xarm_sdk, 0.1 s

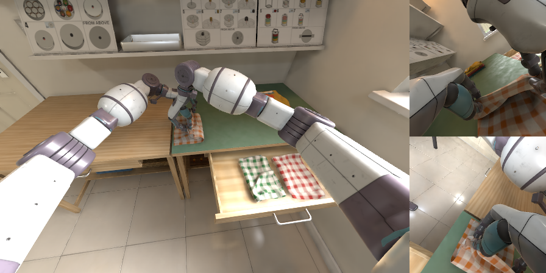R 749 -2 871, -2 -36 -93, 4 93 -36, 0, tips 23 50 152, 30 68 154, 6 68 153. L 907 -30 855, 3 -36 -93, -6 93 -36, 0, tips 23 -51 151, 30 -72 155, 6 -70 153. Base. Head -9 46. Camera 235 -13 1323, 69 -10 -72, -15 -99 0
right.set_servo_cartesian([748.8, -2.2, 871.0, -158.9, -0.2, 177.8])
right.set_gripper_position(0)
right.move_thumb(22.5, 49.6, 152.1)
right.move_index(30.0, 68.4, 154.3)
right.move_middle(5.7, 68.0, 153.3)
left.set_servo_cartesian([906.6, -29.7, 855.1, -158.7, 0.2, -176.1])
left.set_gripper_position(0)
left.move_thumb(22.8, -51.2, 151.4)
left.move_index(30.3, -72.3, 154.6)
left.move_middle(5.7, -70.2, 153.3)
base.move(0.0, 0.0, 0.0)
head.move(-8.6, 45.8)

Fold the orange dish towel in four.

right.set_servo_cartesian([749.1, 6.4, 865.2, -157.4, -0.4, 177.7])
right.move_thumb(22.6, 62.6, 147.1)
right.move_index(29.9, 58.6, 151.1)
right.move_middle(6.1, 65.4, 152.6)
left.set_servo_cartesian([907.8, -23.1, 849.3, -157.6, 0.5, -175.5])
left.move_thumb(22.7, -62.2, 147.4)
left.move_index(29.7, -61.3, 150.5)
left.move_middle(5.9, -66.7, 151.6)
head.move(-8.7, 45.8)
